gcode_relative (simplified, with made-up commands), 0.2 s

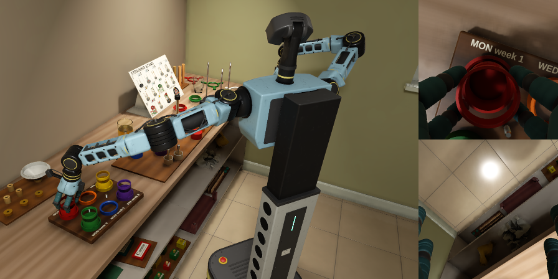R 394 -263 284, 0 0 -100, 0 100 0, 112, tips 19 -66 131, 19 66 131, -19 66 131, -19 -66 131. L 162 817 78, 16 23 -96, 82 -58 0, 37, tips 19 26 131, 19 -27 131, -19 -27 131, -19 27 131. Base. Camera -860 782 927, 76 -40 -51, -43 -90 6

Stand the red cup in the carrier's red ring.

T1 G91 G1 X-0.1 Y-0.3 Z-0.1
T2 G91 G1 X0.4 Y0.2 Z-1.1 A0.0 B0.0 C0.0 S21.8
